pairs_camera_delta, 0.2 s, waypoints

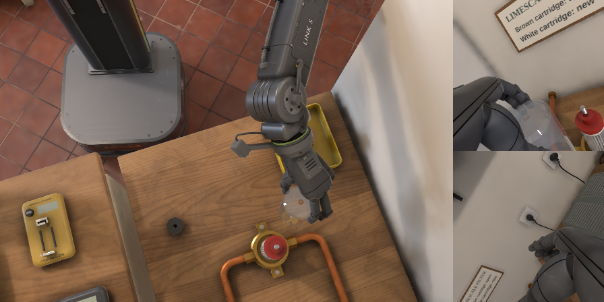R -360 -12 536, 93 35 -7, -34 93 13, 81, tips 13 -10 103, 18 89 104, 3 90 105, -11 90 102, -24 88 86. L 127 90 752, 0 55 83, -65 -63 42, 53, tips 12 -5 105, 20 -71 106, 5 -70 105, -8 -33 50, -18 -33 45. Base. Camera 960, 0 -25 -97

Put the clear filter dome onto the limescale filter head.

R: position x=+0 y=+0 z=+0 | L: position x=-19 y=+21 z=-62 rotation rx=+0.1 ry=+0.8 rz=+3.2 grip=-15 thumb thumb_x=+2 thumb_y=-16 thumb_z=-1 index index_x=-1 index_y=+7 index_z=+0 middle middle_x=+0 middle_y=+6 middle_z=-1 ring ring_x=+0 ring_y=-1 ring_z=-1 little little_x=+0 little_y=+0 little_z=-1 | base forward=+0 left=+0 turn_left=+0.0
